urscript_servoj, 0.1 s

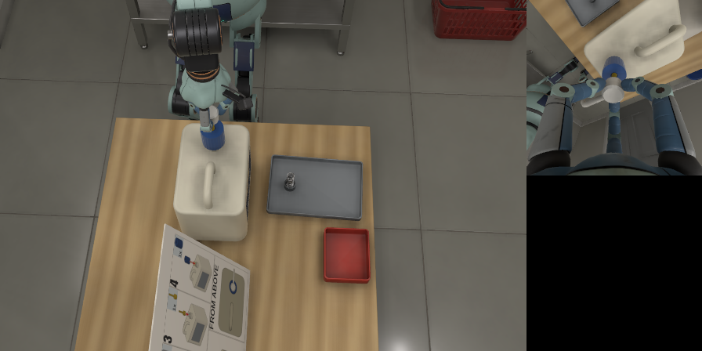R joints -13 28 65 -2 79 69, 553 122 282, -1 -1 -100, 56 -83 0, 25, tips 0 -22 145, 17 10 144, -17 10 144. Torso joints 231. Camera 1185 313 1310, -44 -6 -89, -12 99 -1
servoj([-0.2246, 0.4865, 1.1320, -0.0432, 1.3709, 1.2125])
rq_move(210)
set_thumb([0.000, -0.022, 0.145])
set_index([0.017, 0.010, 0.144])
set_middle([-0.017, 0.010, 0.144])
set_torso([0.231])

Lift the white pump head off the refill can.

servoj([-0.2254, 0.4826, 1.1210, -0.0437, 1.3853, 1.2128])
rq_move(236)
set_thumb([0.000, -0.014, 0.142])
set_index([0.005, 0.004, 0.139])
set_middle([-0.006, 0.004, 0.139])
